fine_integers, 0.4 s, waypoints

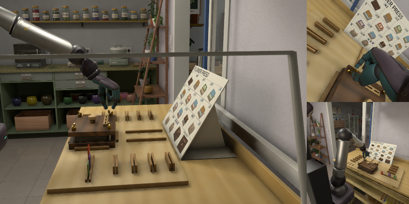R 574 84 121, 0 -1 -100, 100 3 0, 6, tips 15 31 124, 16 60 124, 7 44 74, -10 40 66, -21 39 59. Base. Camera 615 -1172 427, 10 97 -23, 99 -11 -1
57405,8378,12114,21872,22501,-81,600,1533,3089,12358,1596,6002,12445,654,4376,7376,-977,4006,6590,-2128,3941,5922,0,0,0

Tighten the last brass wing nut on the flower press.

57630,8385,10700,22198,22259,81,583,1457,3048,12439,1499,6295,12561,608,4374,7474,-976,4007,6628,-2131,3942,5987,1,-2,0
